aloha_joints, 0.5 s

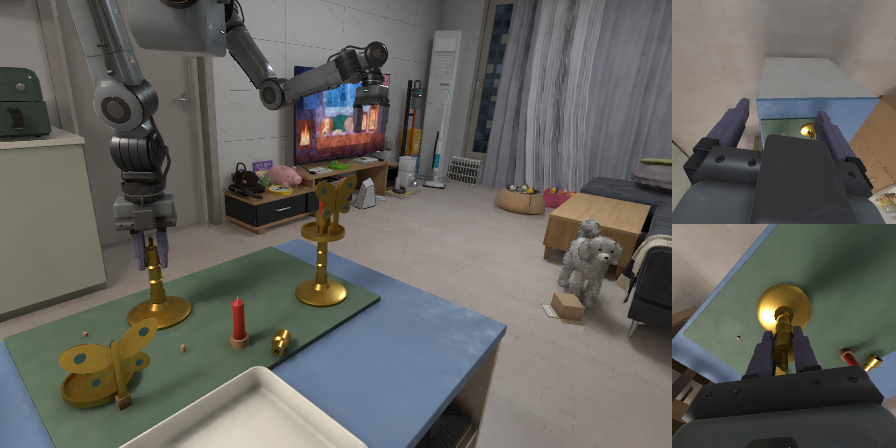R joints 18 99 -98 111 -10 -12 164, 78 -544 129, 0 0 -100, 96 29 0, 27. L joints 33 -13 -28 80 35 -115 36, 536 -19 332, -2 -17 -98, 61 -78 12, 94. Torso joints 721. Base. Camera 379 -1208 456, 6 94 -34, 100 -4 5
[0.579, -0.233, -0.492, 1.394, 0.617, -2.012, 0.630, 1.00, 0.308, 1.727, -1.712, 1.929, -0.170, -0.206, 2.857, 0.28, 0.721, 0.000, 0.000, 0.000]

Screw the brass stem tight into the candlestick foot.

[0.579, -0.232, -0.492, 1.394, 0.617, -2.012, 0.630, 1.00, 0.260, 1.723, -1.672, 1.926, -0.161, -0.203, 2.276, 0.40, 0.721, 0.000, 0.000, 0.000]
